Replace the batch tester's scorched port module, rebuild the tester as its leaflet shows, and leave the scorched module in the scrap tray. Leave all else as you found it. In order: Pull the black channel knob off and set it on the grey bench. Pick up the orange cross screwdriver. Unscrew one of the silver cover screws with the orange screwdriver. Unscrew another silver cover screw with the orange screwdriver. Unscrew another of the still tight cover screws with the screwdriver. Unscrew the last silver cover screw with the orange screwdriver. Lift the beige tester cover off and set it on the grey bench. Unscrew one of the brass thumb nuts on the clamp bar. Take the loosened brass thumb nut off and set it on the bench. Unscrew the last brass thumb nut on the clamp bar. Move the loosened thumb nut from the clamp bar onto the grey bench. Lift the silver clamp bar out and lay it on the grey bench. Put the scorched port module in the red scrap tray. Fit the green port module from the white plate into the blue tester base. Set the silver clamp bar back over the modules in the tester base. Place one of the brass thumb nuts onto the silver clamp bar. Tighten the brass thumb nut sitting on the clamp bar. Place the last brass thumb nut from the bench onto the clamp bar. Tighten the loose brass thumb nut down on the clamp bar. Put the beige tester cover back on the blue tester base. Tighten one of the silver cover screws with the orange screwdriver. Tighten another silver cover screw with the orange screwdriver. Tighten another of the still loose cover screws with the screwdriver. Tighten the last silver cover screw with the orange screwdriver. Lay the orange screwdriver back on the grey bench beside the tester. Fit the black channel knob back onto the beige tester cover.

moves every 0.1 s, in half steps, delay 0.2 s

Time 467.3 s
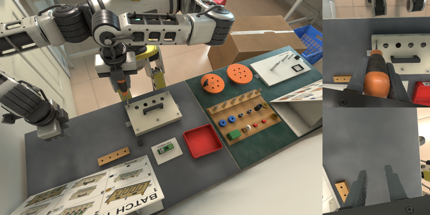C561 R424637297500600500460500592030e365586338 L473613331500600500600500505029e541568352

L500512498500516500500e504494502
L500510500500454502500e504492502
L502508500500406500500e502486504
L502506500500384500500e500484504
L502506500500380500500
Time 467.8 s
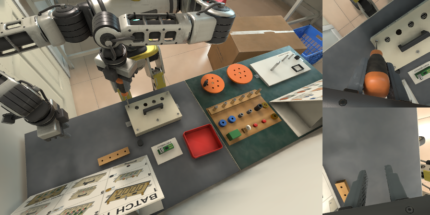C561 R424637297500600500460500592030e365585338 L473614331500600499595500468029e542567353

L502506502500380500500
L500506502500380500500e498480506
L500506500502378500500
L500506500500378500500
L500506502500378500500
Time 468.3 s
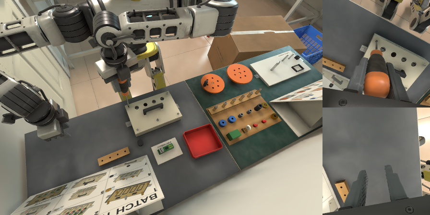C561 R424637297500600500460500592030e365585338 L473614331500600499572500569029e542562354

L498506502500380500500
L498506502500380500500
L498506502500378500500e493474510
L498506500500378500500
L498506500500380500500e491472511
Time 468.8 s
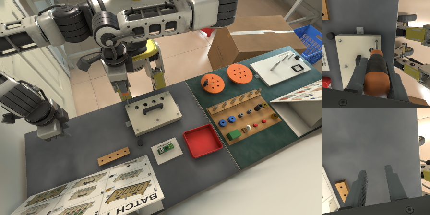C561 R424637297500600500460500592030e365586338 L473614332501600500469500595029e541557356

L498506500498380500500
L498506500498378500500e489468515
L498506498498378500500
L498506498500380500500e483468517
L498506498498380500500
